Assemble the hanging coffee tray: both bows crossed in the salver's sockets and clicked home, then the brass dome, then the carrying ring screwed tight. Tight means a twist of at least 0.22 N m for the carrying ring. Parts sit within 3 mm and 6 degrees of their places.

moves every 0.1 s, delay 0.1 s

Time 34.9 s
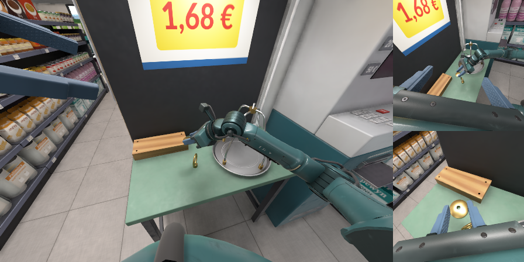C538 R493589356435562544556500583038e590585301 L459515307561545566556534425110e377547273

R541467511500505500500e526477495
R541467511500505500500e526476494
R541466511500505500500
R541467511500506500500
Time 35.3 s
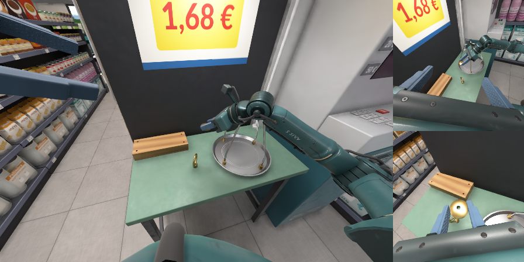C538 R511575360438562548562500579038e601575298 L459515307561545566556534425110e376547273

R541468512500507500500
R543469513500508500500
R544471514500509500500
R545474515500510500500
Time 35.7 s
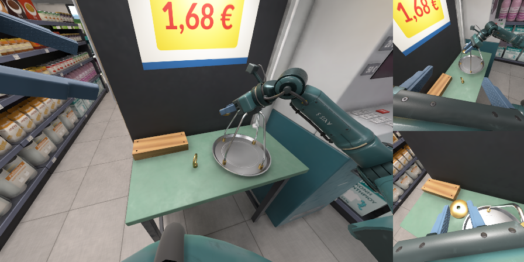C538 R531560366445562556571500570038e611566294 L459515307561545566556534425110e376547273

R547479517500512500500
R548485518500513500500
R543495517500515500500
R535503514500515499500
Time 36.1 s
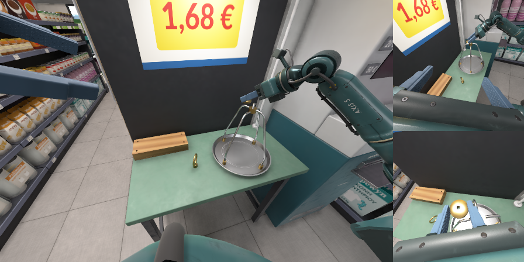C538 R549553372454562563581501558038e615561290 L459515307561545566556534425110e376547273

R522507509500512499500
R512506505500507500500
R504504502500503500500
R501501501
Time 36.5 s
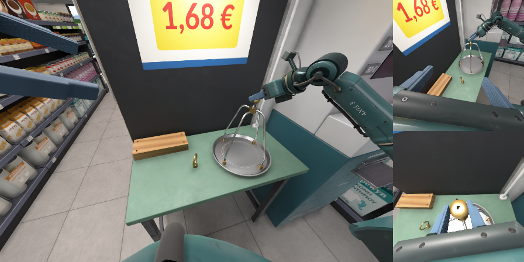C538 R557556375464562569589500546038e618561287 L459515307561545566556534425110e376547273

hold
hold
R500502497
R501503496499500500500
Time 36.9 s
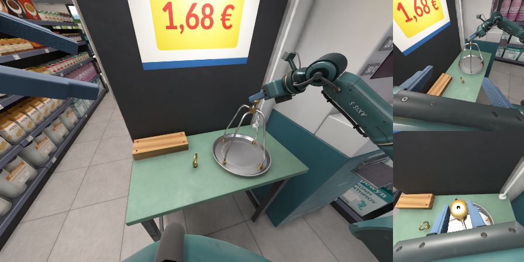C538 R557556375464563569589500545038e618561287 L459515307561545566556534425110e376547273

R501504497
R500504499
R500505499
R500505500
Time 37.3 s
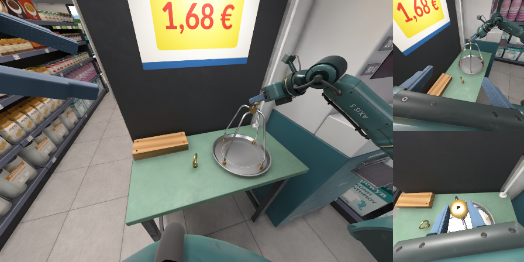C538 R558558374465563569589501545038e619561285 L459515307561545566556534425110e377547273

R500503500
hold
hold
R500503500
R500506500
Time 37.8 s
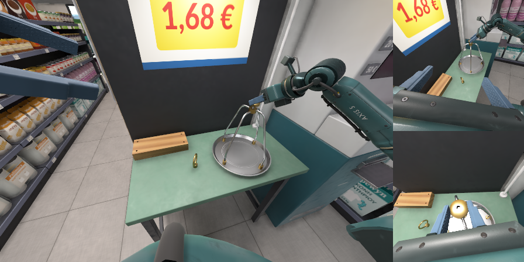C538 R558559374464563569589501545038e619561285 L459515307561545566556534425110e376547273

R500508500
R500509500
R500508500
R500505500
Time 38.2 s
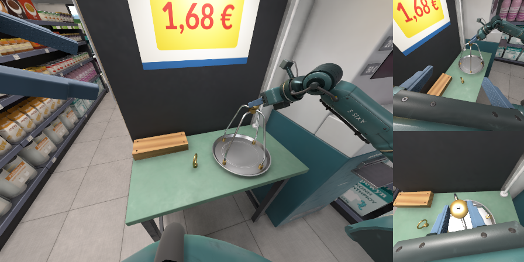C538 R558562374464563569589501545038e619562284 L459515307561545566556534425110e376547273

hold
R500501500500500500500
hold
hold
R500502500500500500518
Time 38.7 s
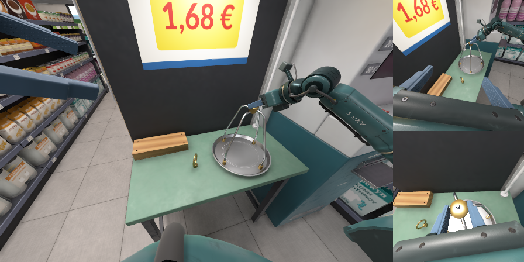C538 R558563374464563569589500545038e619562283 L459515307561545566556534425110e377547273

hold
R500500500
hold
R501497498500500500506
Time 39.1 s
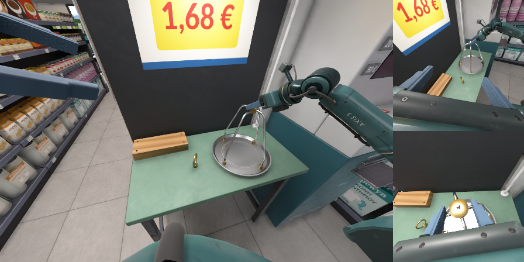C538 R558563374464563569589500545056e620562283 L459515307561545566556534425110e376547273

R503494495
R504490490500498499500
R505487484500494497500
R501487481501487494474
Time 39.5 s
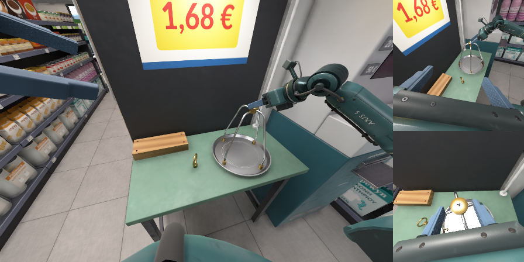C538 R559560370463563568587499549062e622560281 L459515307561545566556534425110e377547273

R493490481501479490500
R483496483501473486500
R474502484502470485500
R468509486502469485500
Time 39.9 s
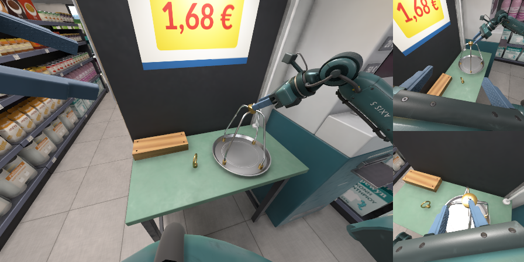C538 R554557363455569556567485573039e621558282 L459515307561545566556534425110e376547273

R465516489502469484500
R462522492501469484500
R460527494501468484500
R460530496502469485500
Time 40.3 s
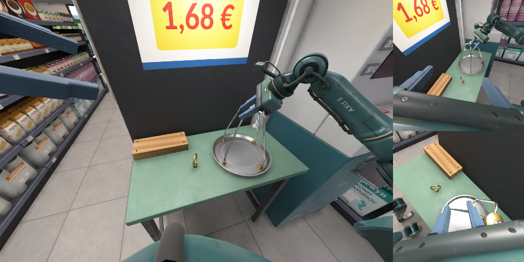C538 R539565359451579536523472593036e613561293 L459515307561545566556534425110e377547273

R461533497502469485500
R462534497502469484500
R462534496502469484500
R463533495502469484500
